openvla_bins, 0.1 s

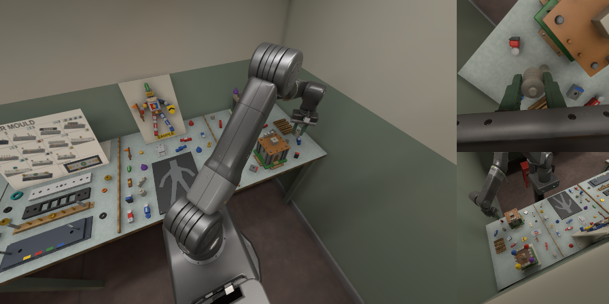R 355 -101 840, 1 63 78, -96 -20 18, 28. Base. Camera 743, 0 -63 -77

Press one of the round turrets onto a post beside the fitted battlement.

108 125 123 128 130 131 42 128 128 128
